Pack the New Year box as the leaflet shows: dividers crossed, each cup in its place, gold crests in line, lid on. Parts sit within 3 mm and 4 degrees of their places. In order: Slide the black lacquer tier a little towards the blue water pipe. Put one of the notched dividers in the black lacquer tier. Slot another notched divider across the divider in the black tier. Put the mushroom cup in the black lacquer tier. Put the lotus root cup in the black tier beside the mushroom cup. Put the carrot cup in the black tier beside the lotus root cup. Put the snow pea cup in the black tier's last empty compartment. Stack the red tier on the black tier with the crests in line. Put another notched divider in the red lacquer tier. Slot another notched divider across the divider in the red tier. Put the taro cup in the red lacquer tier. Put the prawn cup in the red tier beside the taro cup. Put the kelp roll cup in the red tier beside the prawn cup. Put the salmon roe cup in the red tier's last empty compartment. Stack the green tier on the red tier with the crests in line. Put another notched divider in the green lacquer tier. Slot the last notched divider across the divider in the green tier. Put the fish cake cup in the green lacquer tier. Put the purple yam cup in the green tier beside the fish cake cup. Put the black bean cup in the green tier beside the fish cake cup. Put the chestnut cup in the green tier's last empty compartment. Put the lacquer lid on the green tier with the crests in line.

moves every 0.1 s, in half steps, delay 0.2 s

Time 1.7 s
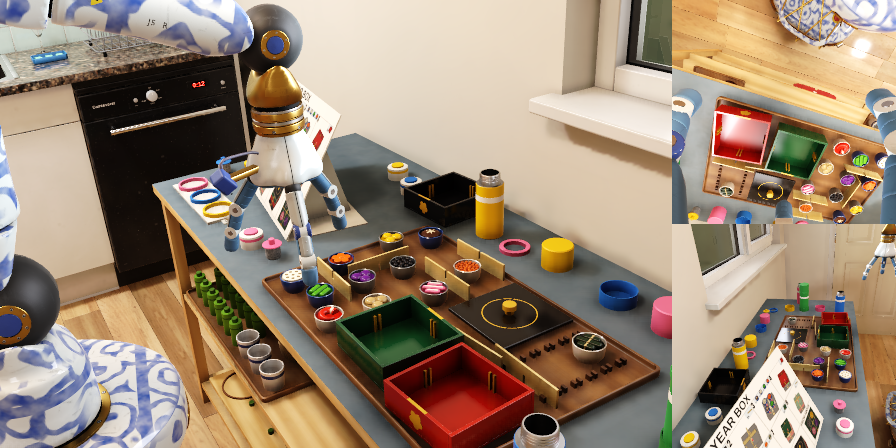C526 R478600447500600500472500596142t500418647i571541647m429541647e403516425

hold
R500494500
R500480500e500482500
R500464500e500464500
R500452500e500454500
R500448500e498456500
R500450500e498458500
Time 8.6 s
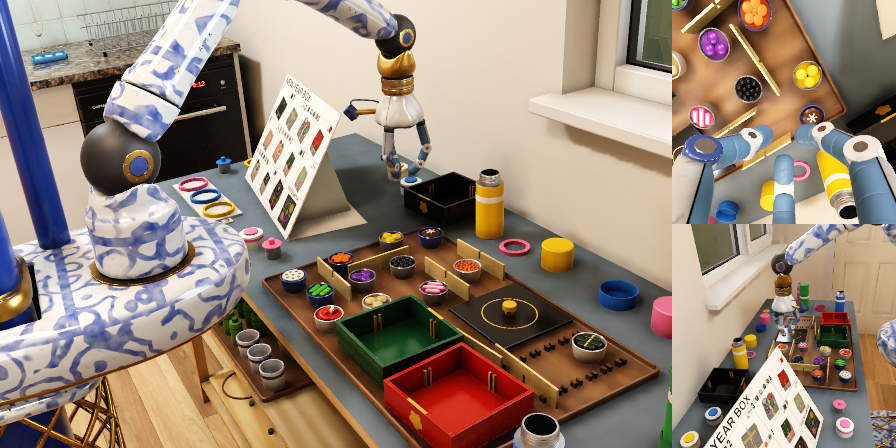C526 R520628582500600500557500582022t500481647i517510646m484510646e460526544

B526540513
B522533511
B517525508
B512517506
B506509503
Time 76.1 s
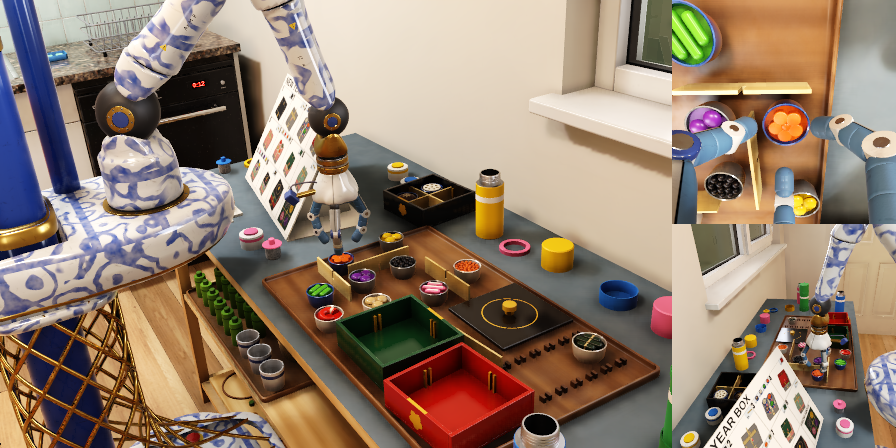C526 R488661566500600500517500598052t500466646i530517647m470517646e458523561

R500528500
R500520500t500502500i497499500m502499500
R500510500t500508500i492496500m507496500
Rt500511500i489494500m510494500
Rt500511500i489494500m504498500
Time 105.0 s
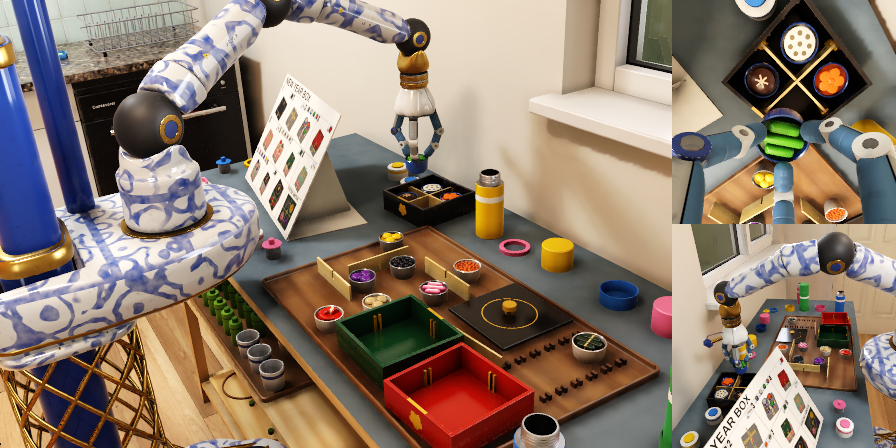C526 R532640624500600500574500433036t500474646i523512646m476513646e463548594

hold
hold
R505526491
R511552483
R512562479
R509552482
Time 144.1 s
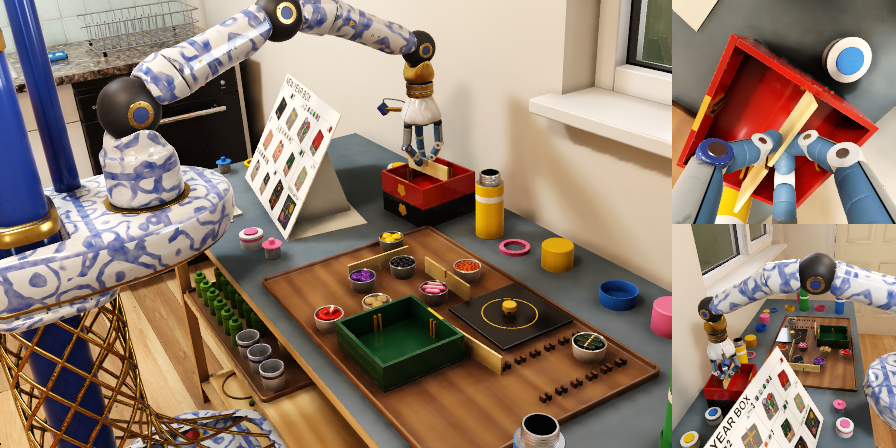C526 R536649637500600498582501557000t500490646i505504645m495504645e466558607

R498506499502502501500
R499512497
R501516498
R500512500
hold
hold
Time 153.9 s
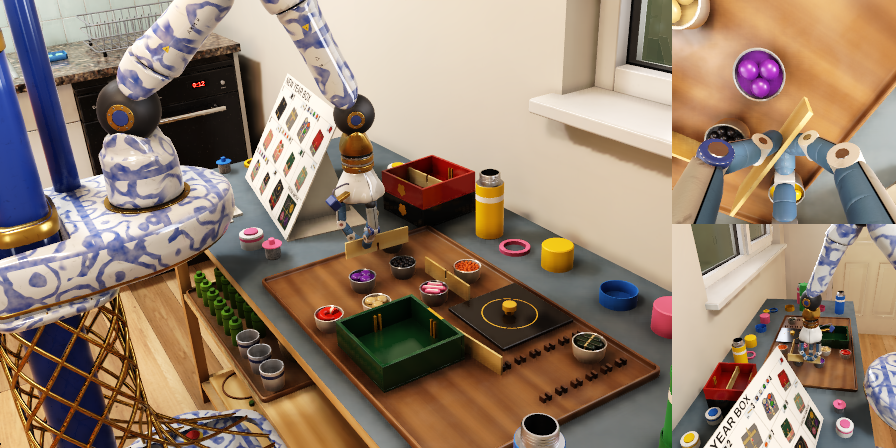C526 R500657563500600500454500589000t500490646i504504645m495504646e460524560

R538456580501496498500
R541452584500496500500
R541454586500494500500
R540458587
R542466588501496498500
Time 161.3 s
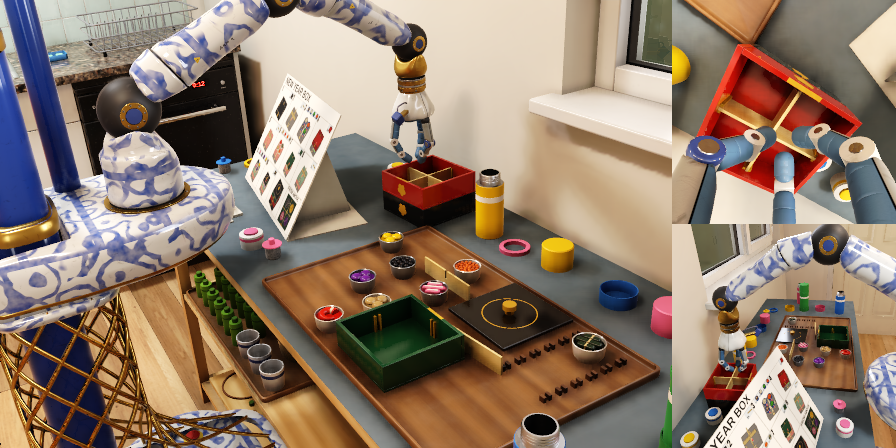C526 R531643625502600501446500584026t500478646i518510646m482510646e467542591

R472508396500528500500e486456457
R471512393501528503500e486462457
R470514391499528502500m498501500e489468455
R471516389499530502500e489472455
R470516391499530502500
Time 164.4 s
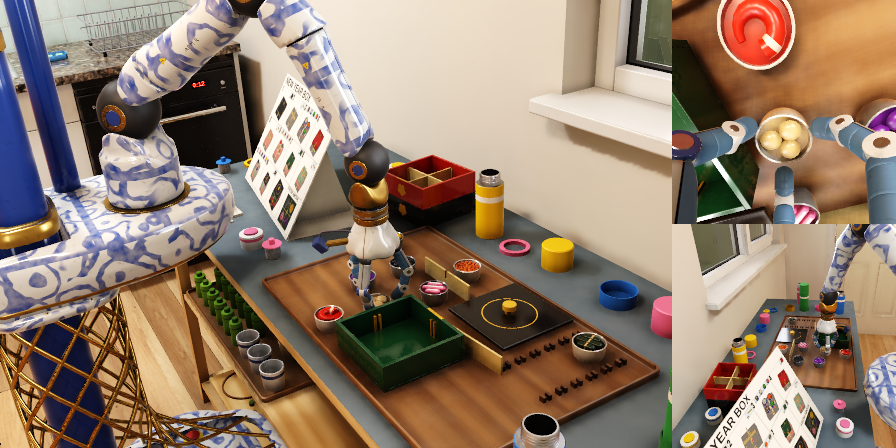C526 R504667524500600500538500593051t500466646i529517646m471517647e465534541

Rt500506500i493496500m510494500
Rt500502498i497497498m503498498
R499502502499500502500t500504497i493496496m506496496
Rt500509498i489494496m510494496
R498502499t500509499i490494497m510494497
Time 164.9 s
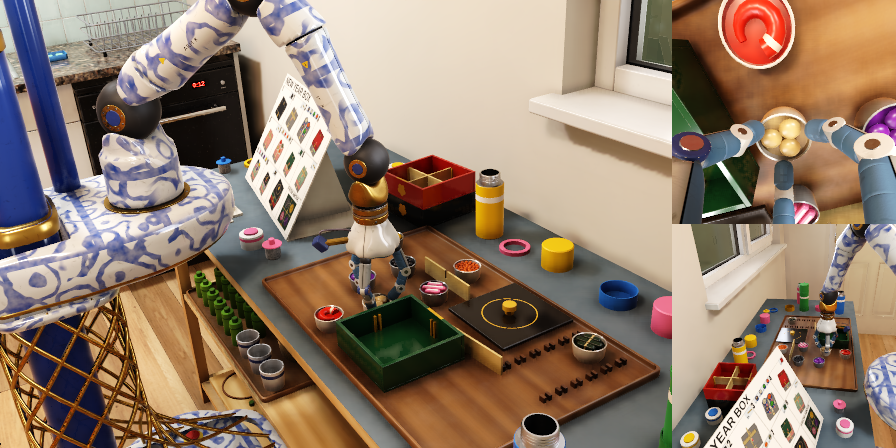C526 R504667525500600500538500593036t500474645i523513646m477512646e465534542

Rt500508498i489494496m512494496
R498502499t500509497i488493495m513493495
R500498500t500509496i486492494m514492494
R500490500t500510496
R500478500
R498466499
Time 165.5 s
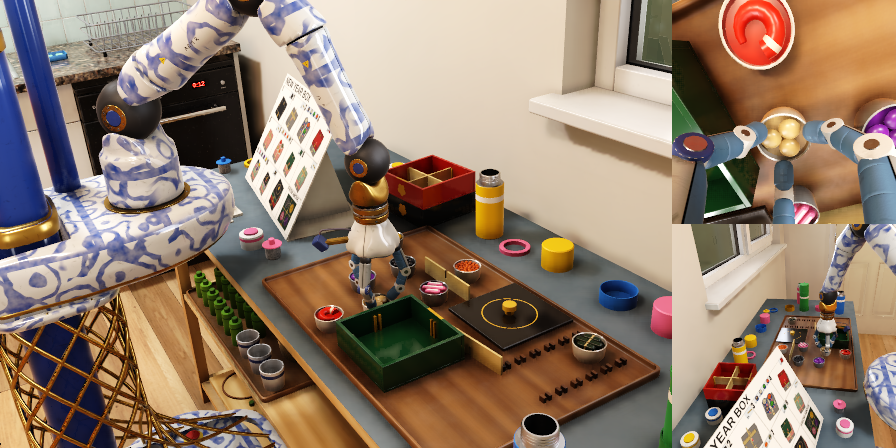C526 R504666524500600500538500593036t500475646i523513646m477513647e465534542

R500460500
R500472500
R500488500
hold
hold
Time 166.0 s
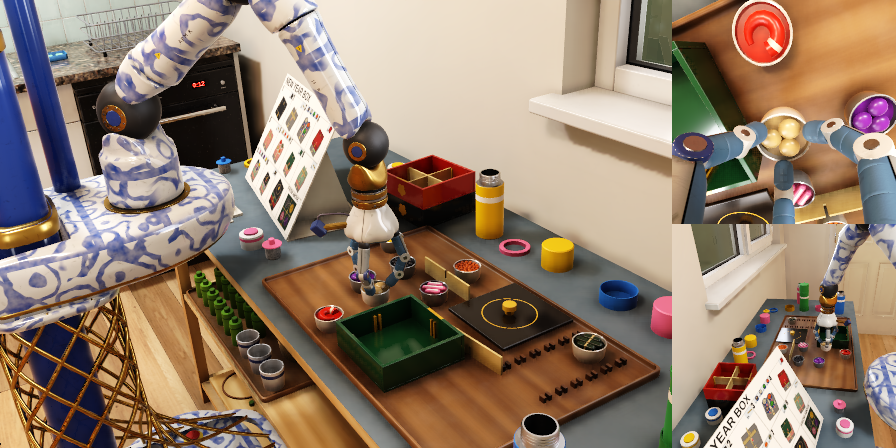C526 R503659524500600500538500593036t500475646i523513646m477513647e462529543

R506490530500494500500
R514480561500490500500
R517472585500486500500
R520468595500482500500e492480561
R520466601500482500500
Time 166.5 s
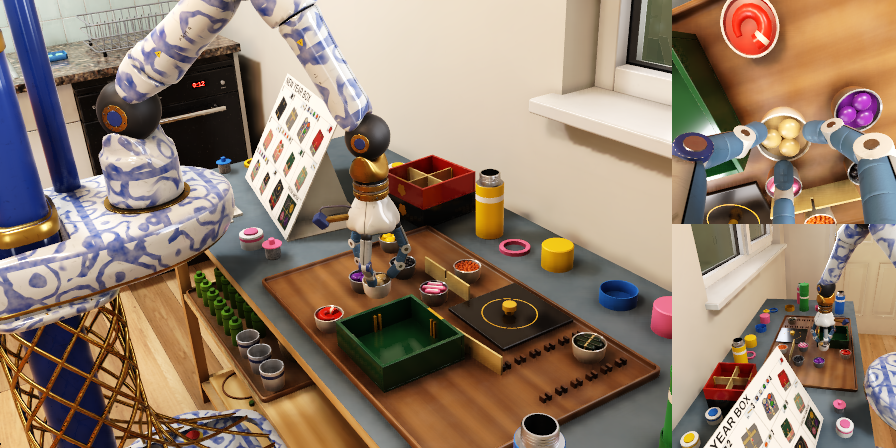C526 R505656532500600500533500594036t500475646i523513646m477513647e461526550

R523466605500482500500
R522470602500482500500
R522470602502482501500
R521470604502482501500
R521472604500480500500
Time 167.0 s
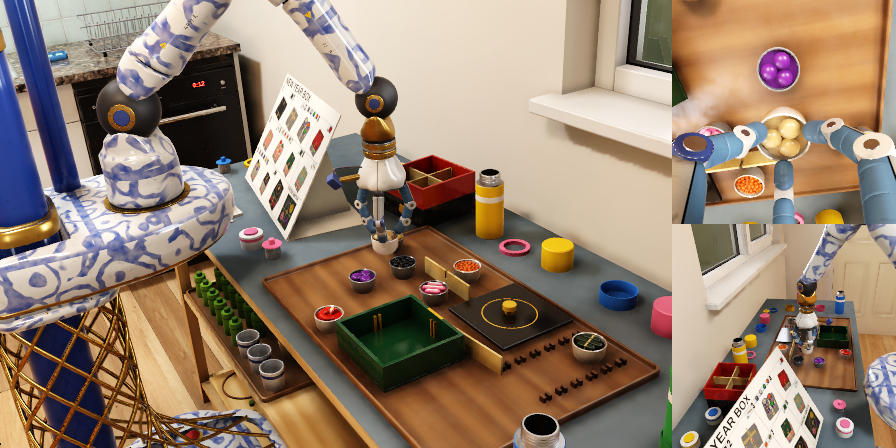C526 R511648559500600499517501599036t500475646i523513646m478513647e458523565

R522472602500480500500
R521472604500482500500
R521474604503482499500
R521474604503482499500
R523472605500482500500
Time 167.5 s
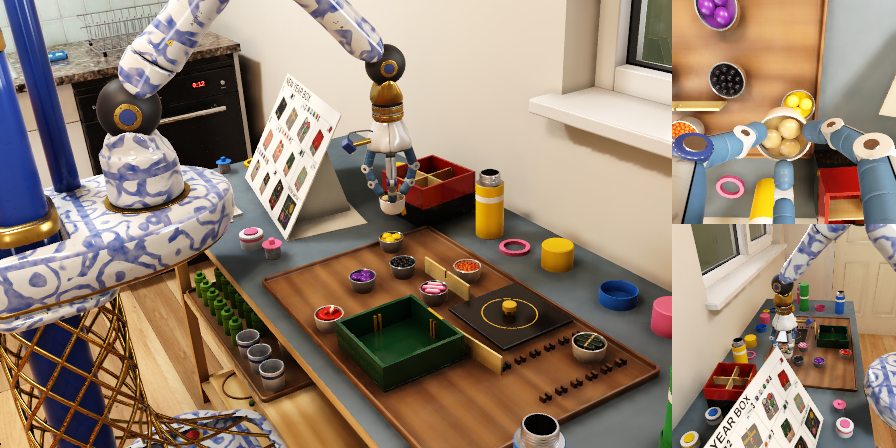C526 R516641586499600499500501600036t500475646i523513646m478513647e457523576

R523474605500482500500
R522482606500480500500
R521490604503480499500
R521504604503482499500
R521516599501482498500
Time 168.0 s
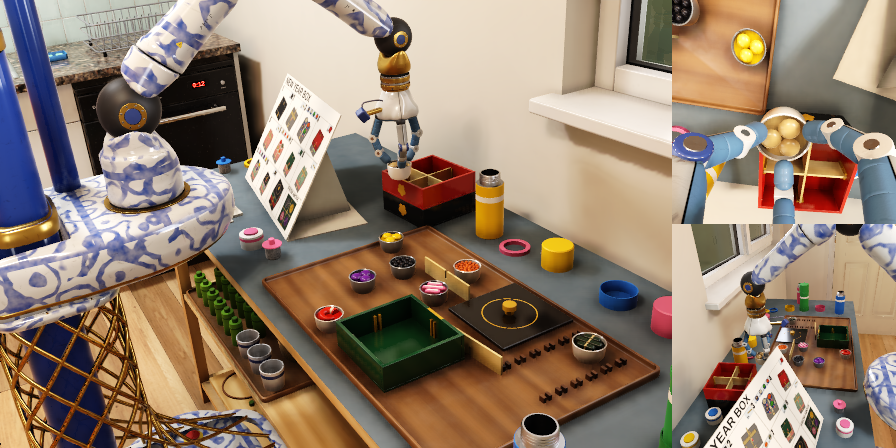C526 R523635616499600500481500598036t500475646i523513646m478513647e460530587

R518528584500486500500
R514530561500490500500
R507518533503494499500
hold
hold
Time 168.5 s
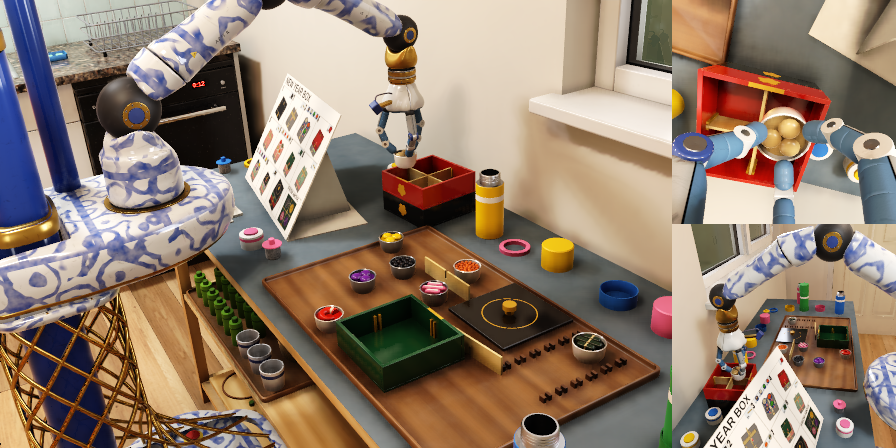C526 R527640635499600499470500596036t500475646i523513646m478513647e465542597

hold
R498520499
R496540499
R496550499
R498548499
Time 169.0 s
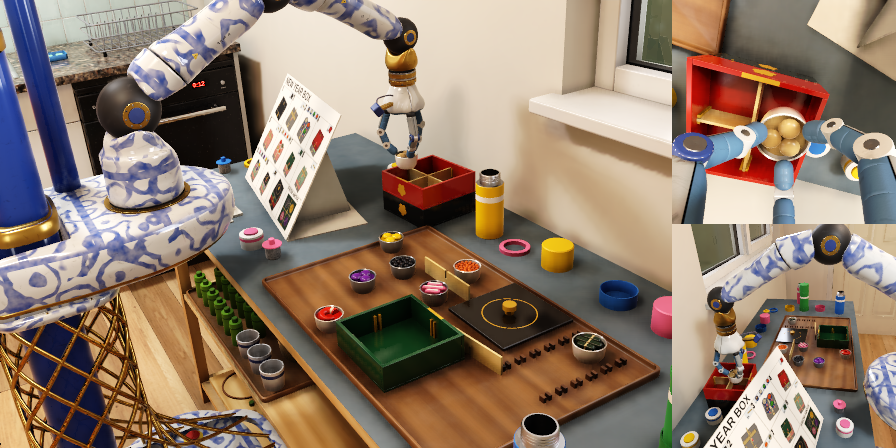C526 R526643635500600500470500595036t500475646i523513646m478513647e465543597

R500540500
R500526500
R500512500
hold
R501500498500498500500
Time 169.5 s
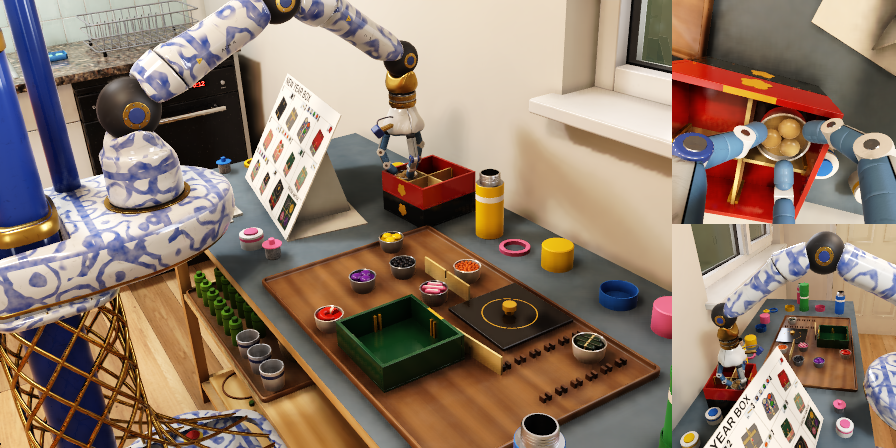C526 R526653635500600500470500595036t500475646i523513646m478513647e467548598

hold
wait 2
Rt500506497i490494496m510494496
Rt500500499i497498498m503499498
Rt500496500i501501500m498501500
Ri502502500m497502500
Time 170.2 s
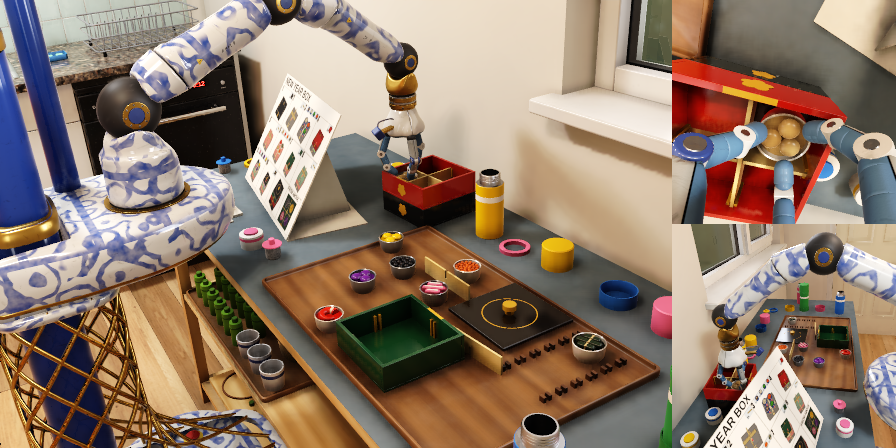C526 R526653635500600500469500595036t500474646i523513646m478512647e467548598

Rt500497501
Rt500497500i503502500m497502500
R500494500t500495500i505503500m495503500e493496506
R500484500
R499474502t500496500
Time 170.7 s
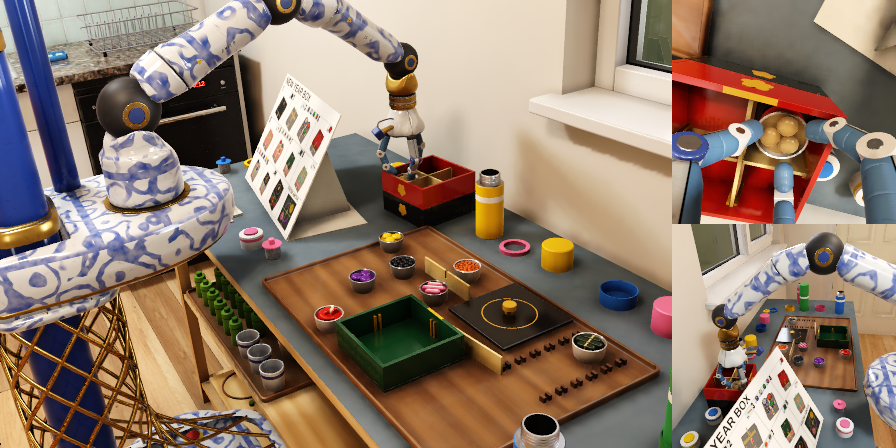C526 R526653635500600500469500595043t500470646i526515646m474515646e467548599

R502468501
R506464502
R507464505
R505476504
hold
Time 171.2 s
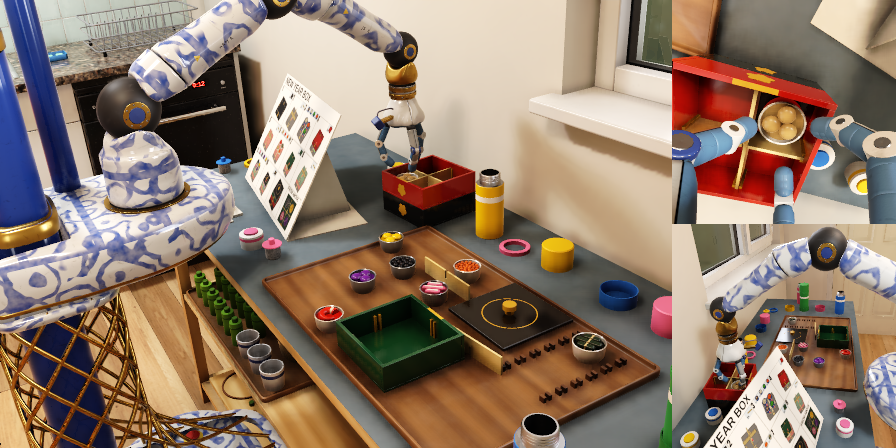C526 R527646635500600500469500595052t500466646i529517646m471517646e465544598

hold
hold
hold
R490500471500504500500
R477502440500508500500
R468502413500512500500
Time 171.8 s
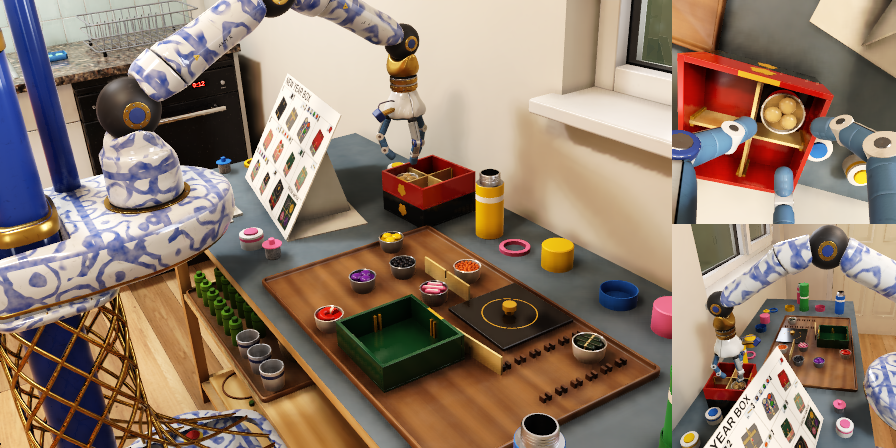C526 R526644632500600500471500596052t500466646i529517646m471517646e465543597

R463504403500512500500
R461506398499512502500
R461508398499512502500
R461510398499512502500
R461510398499512502500
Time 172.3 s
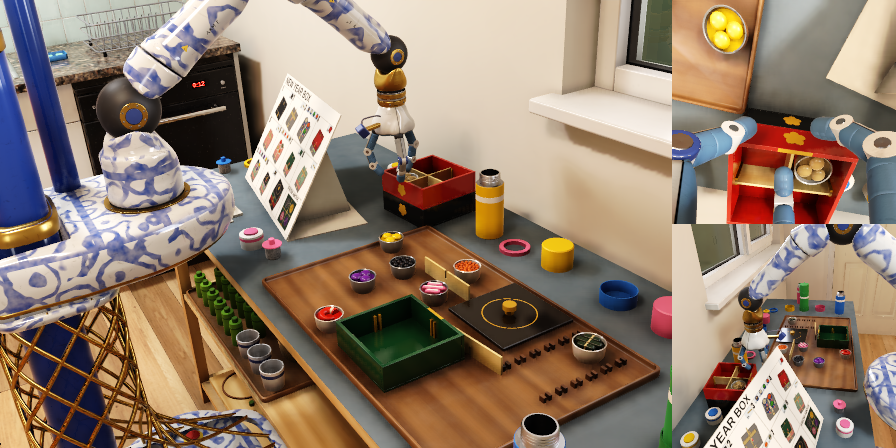C526 R516646607500600501482499598052t500466646i529517646m471517646e460530585

R462510401499512502500
R462512401498514499500
R461512398498514499500
R461510398499512502500
R463512399499512502500
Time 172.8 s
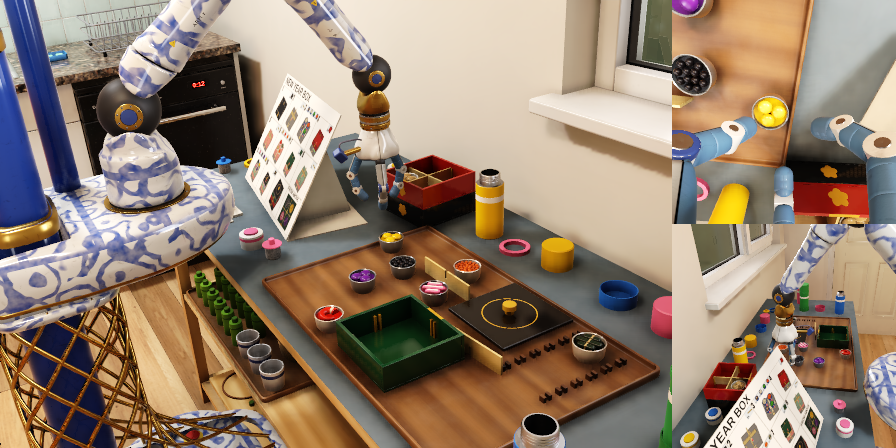C526 R506649580500600501494499600052t500466646i529517646m471517646e457522573

R464514401498512499500
R460516400498512499500
R461514398499512502500
R463514399499512502500
R462516401499512502500
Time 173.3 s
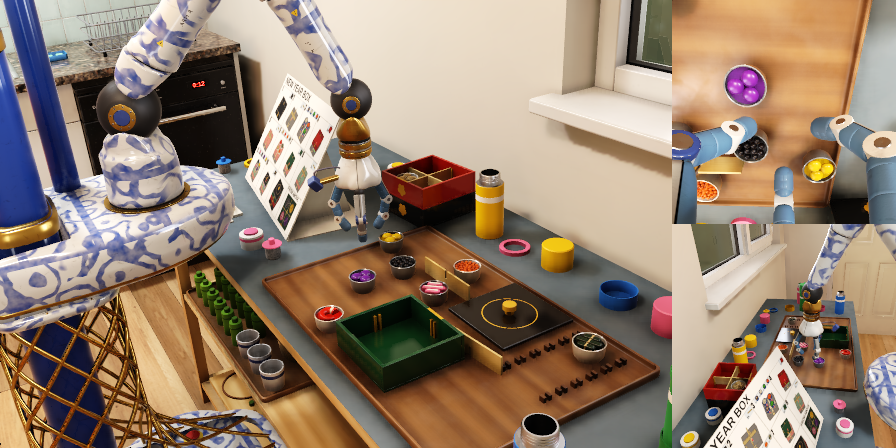C526 R497652556500600500503500600052t500466646i529517646m471517646e455520559

R462518401498514499500
R460518400498514499500
R461516398498512499500
R462516403499512502500e492510446
R469514418499510502500e495512456
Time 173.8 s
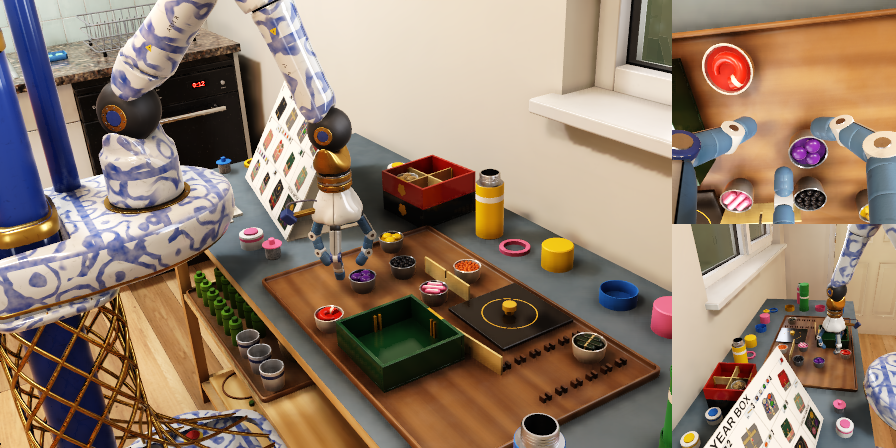C526 R487657530501600500515500599052t500466646i529517646m471517646e453521543

R476510438500508500500
R487506465
R496502488
hold
hold
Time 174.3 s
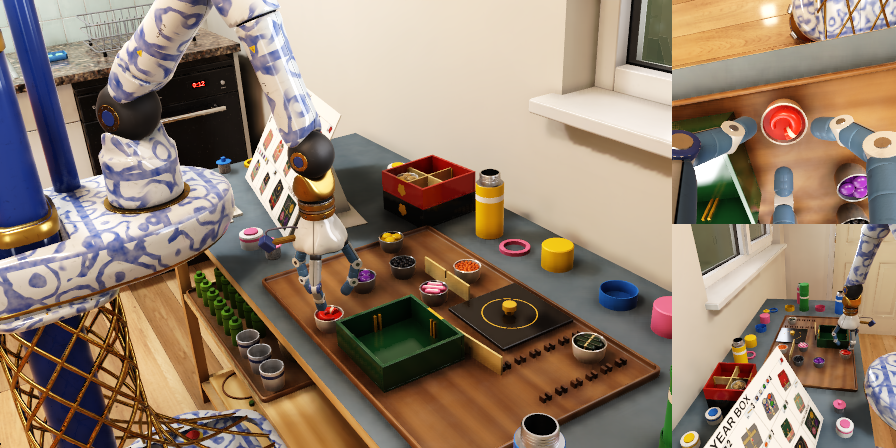C526 R482659517500600500521500598052t500466646i529517646m471517646e451523534

R499522502
R501540503
R502542501
R500528500498500499500
R497514501
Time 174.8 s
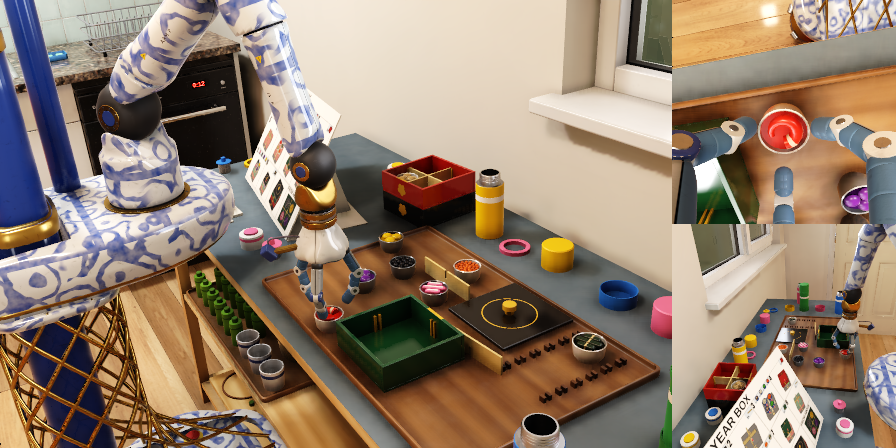C526 R482665517500600500521500598052t500466646i529517646m471517646e455527532

hold
R500500500
Rt500502500i498499500m502499500
Rt500508500i494496500m507496500
Rt500511500i490494500m510494500
Rt500511500i490494500m510494500
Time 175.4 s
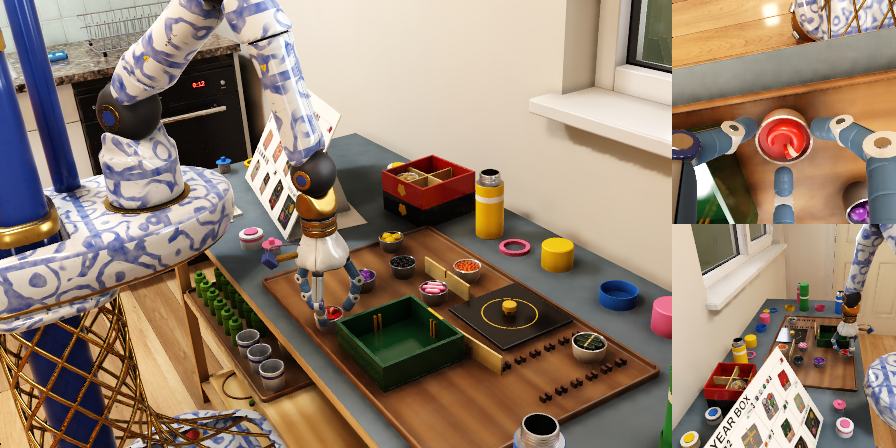C526 R482667517500600499521500598047t500468646i527516646m473516647e457528532

Rt500501500i498499499m503499499
Rt500501498i494497496m507497496
Rt500507497i489494495m512494495
Rt500509498i489493497m512493496
Rt500509498i488493497m513493496
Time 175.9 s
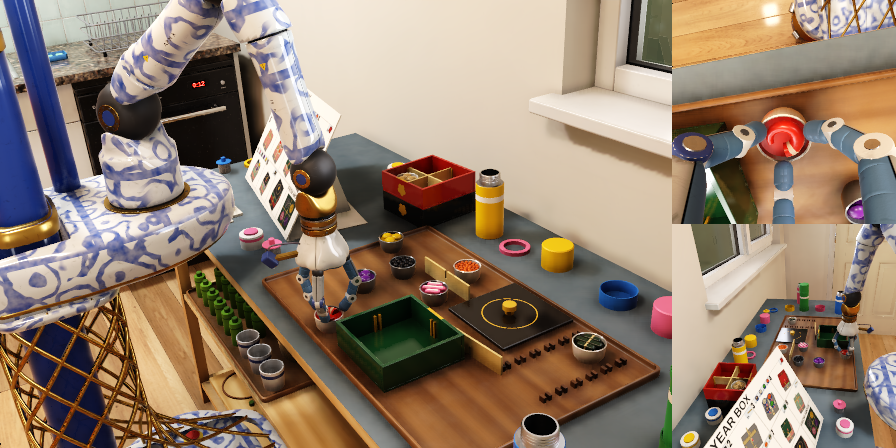C526 R482667517500600499521500598036t500475646i523513646m477513646e456528532

R500500500t500510497i487492495m514492495
R500498500i486492494m515492494
R500490500
R500480500
R500466500
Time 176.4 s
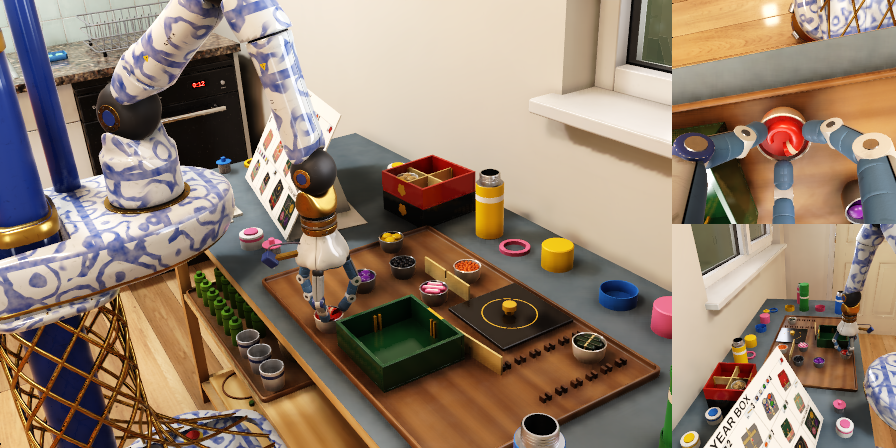C526 R482665517500600499521500598035t500475647i523513647m477513647e456527533

R500460500
R500470500
R500488500
hold
hold
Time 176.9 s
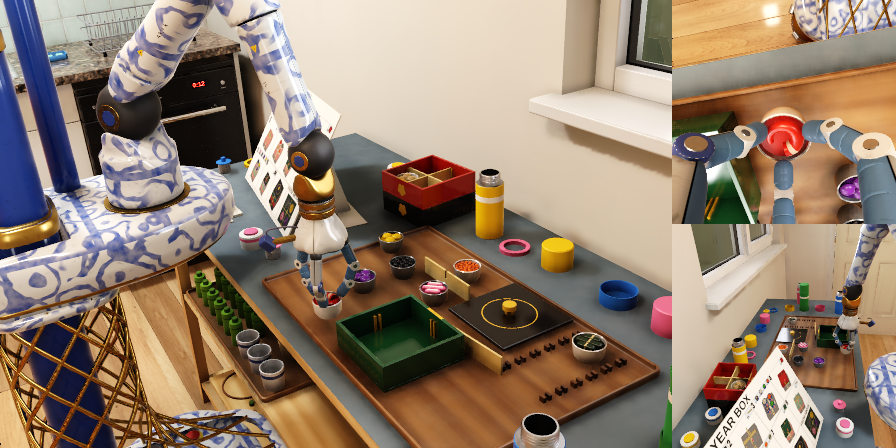C526 R482659517500600499521501598035t500475647i523513647m477513647e452523535

R513492528500508500500
R528482557502514501500
R538476582502520501500
R543474591500522500500
R547474598500524500500
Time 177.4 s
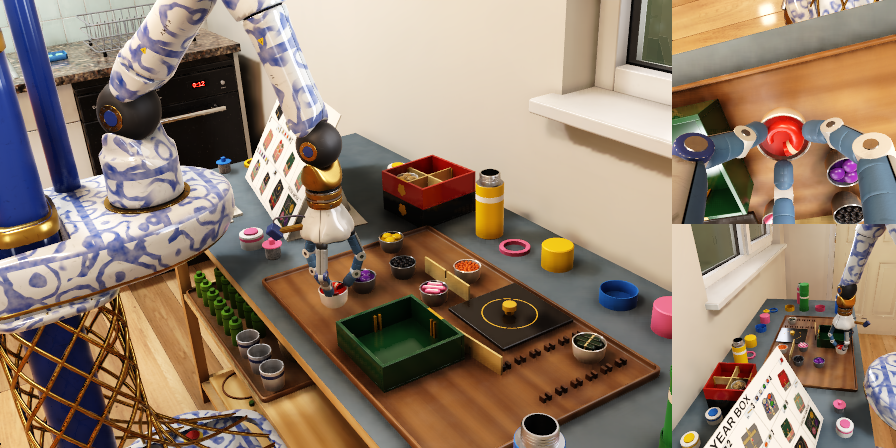C526 R488655529500600500531500595035t500475647i523513647m477513647e453521543

R547474598503524499500
R546476600503522499500
R545476598503522499500
R547476598503524499500
R547476598503524499500e501504566
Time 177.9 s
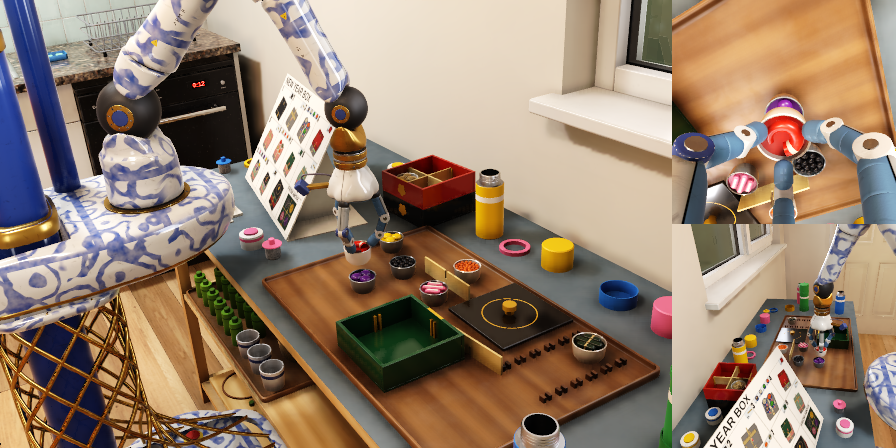C526 R499650553500600500549499587035t500475647i523513647m477513647e454519561

R546476600503524499500
R545476598501524498500
R547476598501524498500
R546476600503522499500
R546476600503524499500
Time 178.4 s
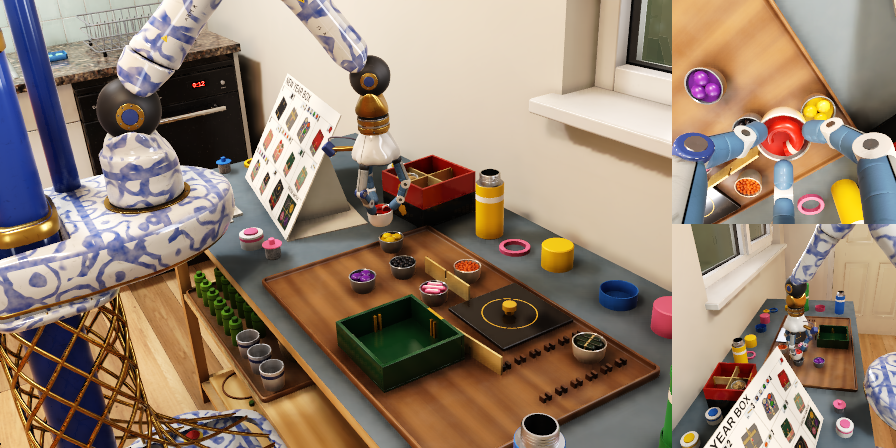C526 R511643578501600501567499575035t500475647i523513647m477513647e454521578

R547476598503524499500
R547478598501524498500
R545478598501522498500
R545478598503522499500
R547480598503524497500
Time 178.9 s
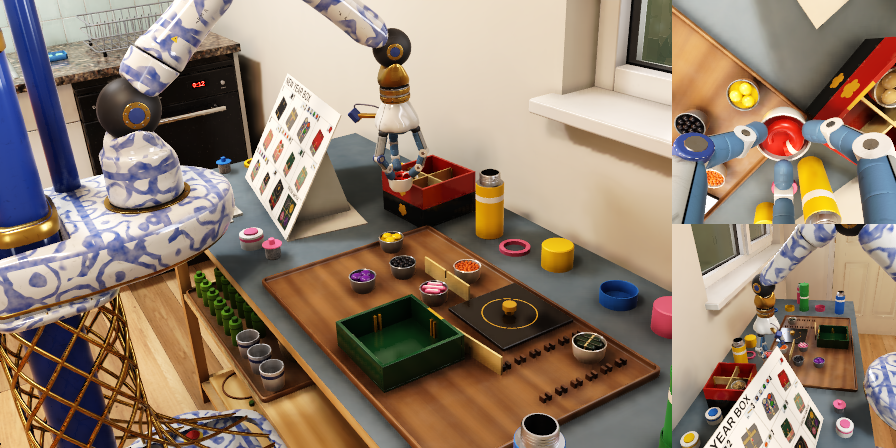C526 R523637604502600501581498559035t500475647i523513647m477513647e456528591

R547488598501524496500
R546496600501524498500
R546510600503524499500
R546522594503522497500
R537528578501518496500
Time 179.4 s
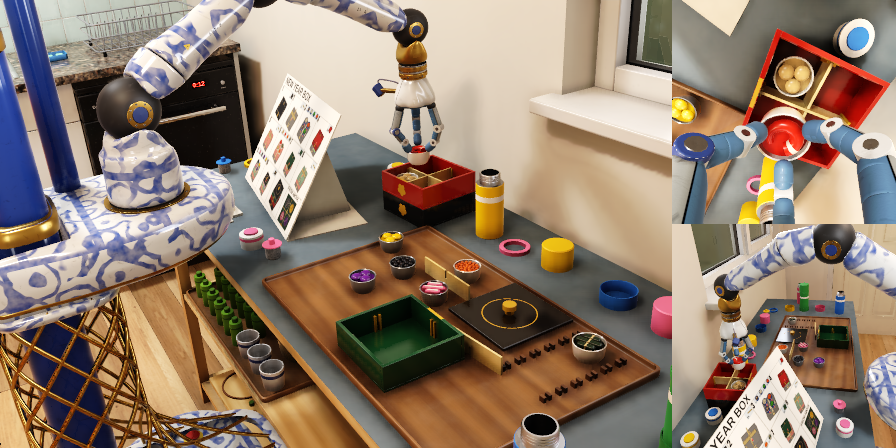C526 R536636633503600502593497538035t500475647i523513647m477513647e462544604

R527528559501514496500
R516518532
R507506509503502499500
hold
hold
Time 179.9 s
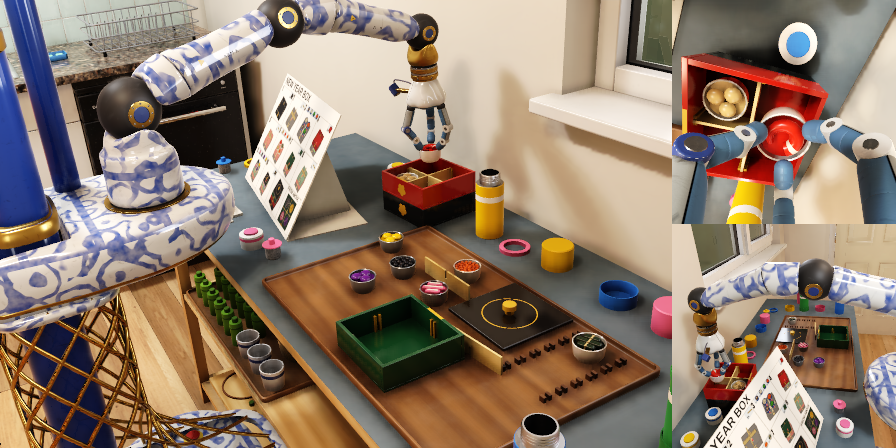C526 R541641643504600501595496530035t500475647i523513647m477513647e467561608

R501516503500500504500
R502534505500500506500
R503548503
R502548501499500502500
R500538500
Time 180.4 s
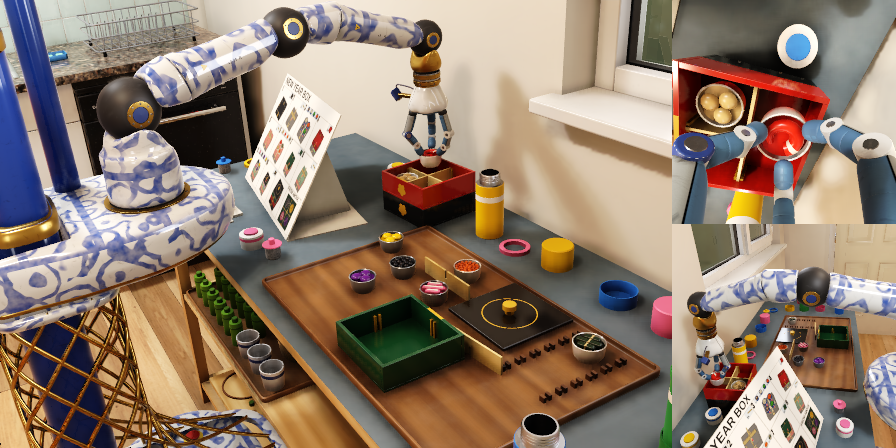C526 R542648644501600502595499530035t500475647i523513647m477513647e469568608

R500526500
R498514499
hold
hold
hold
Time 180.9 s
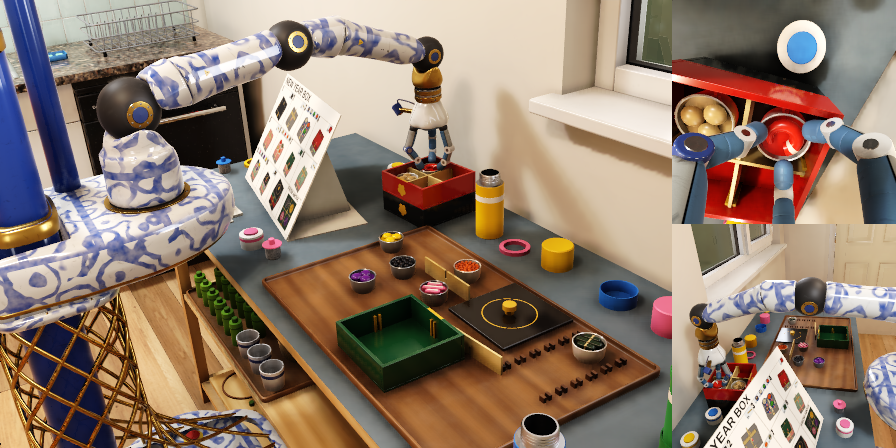C526 R542653644501600501595499530035t500475647i523513647m477513647e470572608

Rt500509496i487493495m513493494
Rt500504498i493496497m507496497
Rt500498499i499500499m500500499
Rt500496500i502502500m497502500
Rt500496500
R500500500
R500496500t500495500i505503500m495503500
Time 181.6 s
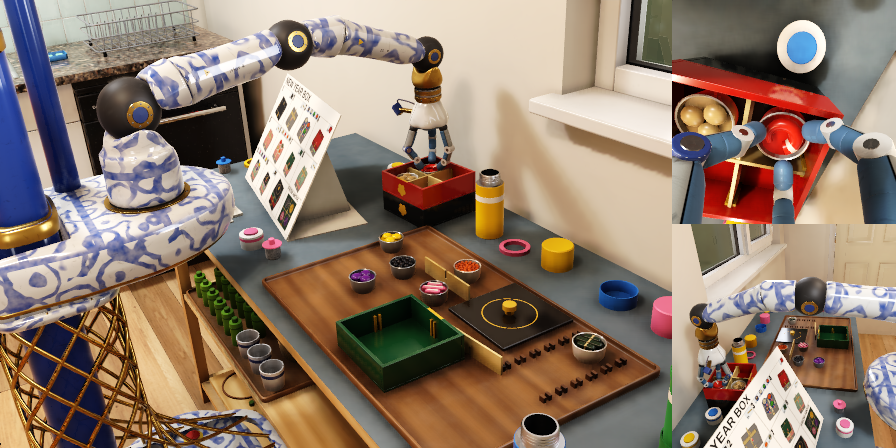C526 R542653644501600501595499530040t500472646i524514646m476514647e470572608

R500490500t500495500
R500480500
R501472498
R501466496
R503462492
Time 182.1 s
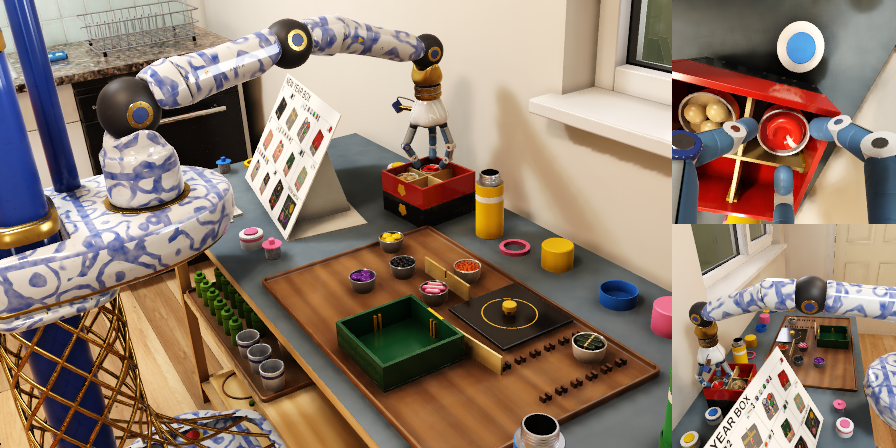C526 R542649644501600502595499530051t500466646i529517646m471516647e470570608

R505470493
R501486496
hold
R500498500
hold
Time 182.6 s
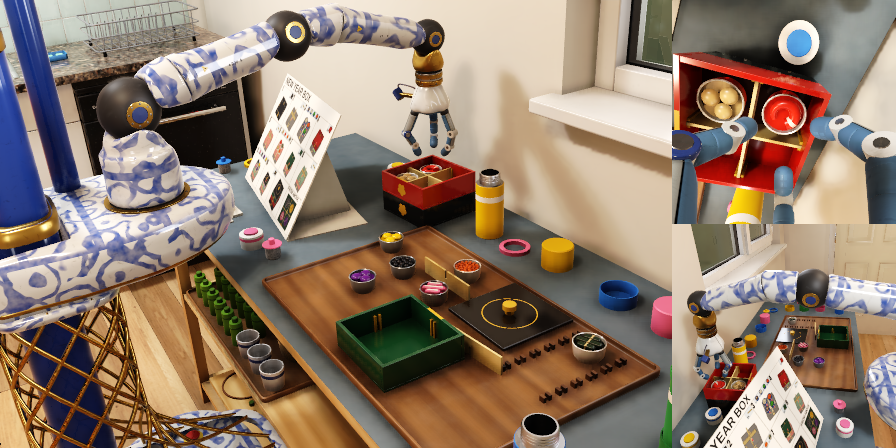C526 R542644643501600502595499530051t500466646i529517646m471517647e470567607

hold
R490500471
R480498439
R473494413
R473496400e477418476
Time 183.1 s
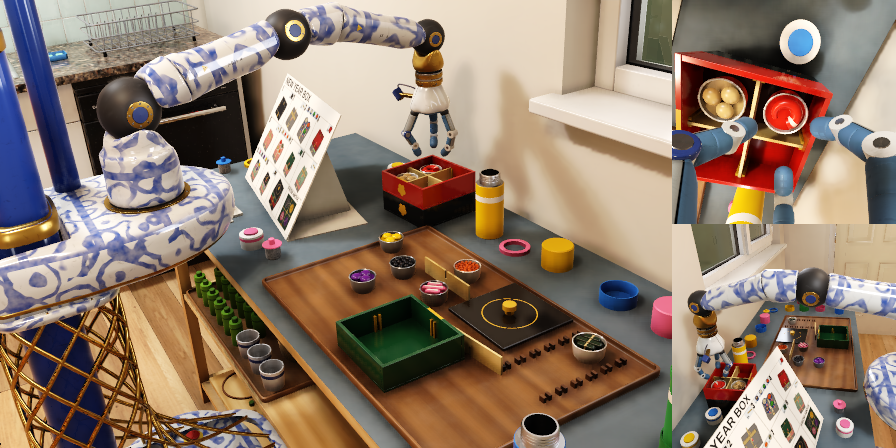C526 R541644639501600502595499530051t500466646i529517646m471517647e468559606

R479498394497500501500
R486500394
R495504394
R503510394
R511520395
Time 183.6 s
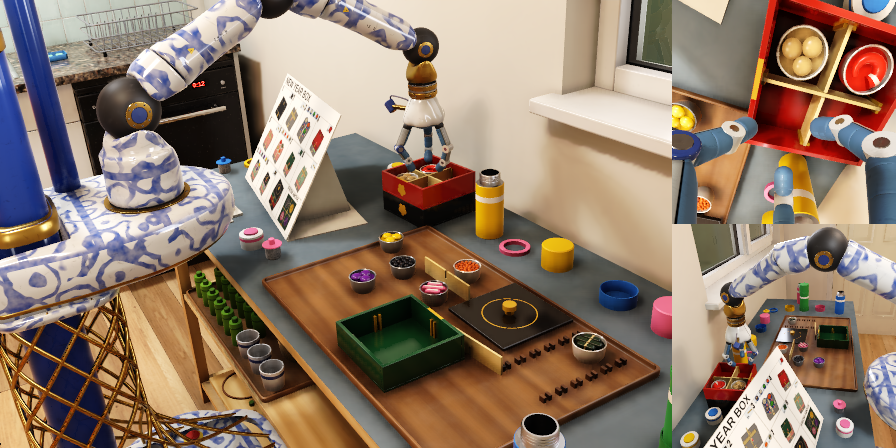C526 R536643613501600501595498530051t500466646i529517646m471517647e465542597

R519526398497498501500
R526534401
R531538405
R537542407
R540542415
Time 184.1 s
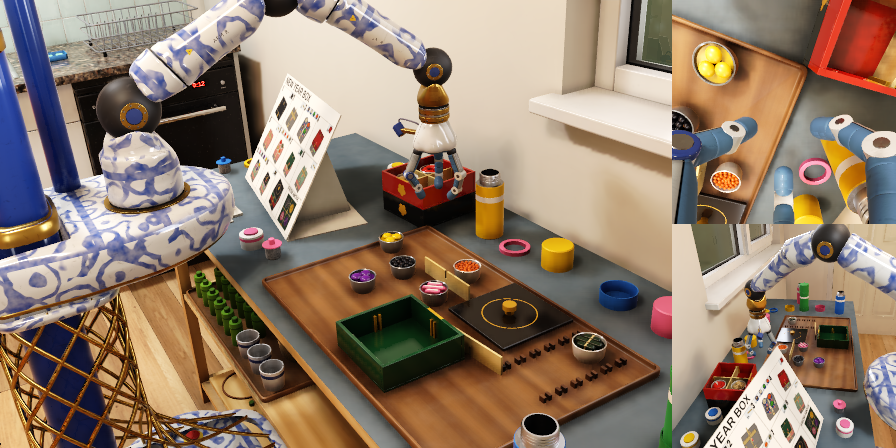C526 R541651584500600500595500531051t500466646i529517646m471517647e472545584

R537536428
R530526447
R517514470498500499500
hold
hold
